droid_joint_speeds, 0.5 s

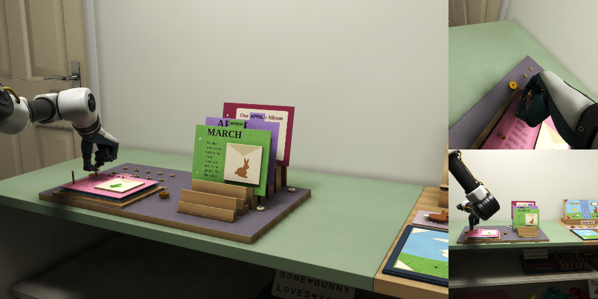R joints -18 35 106 26 -49 20, 372 -379 53, 1 9 -100, 99 -10 0, 5, tips 18 32 106, 18 59 108, 7 43 68, -10 41 61, -21 40 55. Torso joints 432. Base. Camera -801 -975 400, 95 20 -23, 20 -98 -1

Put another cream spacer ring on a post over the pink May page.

[0.03, -0.05, -0.07, -0.01, 0.03, -0.06, 0.98, 0.000, 0.000, 0.000, 0.000, 0.000, 0.000, 0.000, 0.000, 0.000, 0.000, 0.000, 0.000, 0.000, 0.000, 0.000, 0.000, 0.000, 0.000, 0.000]
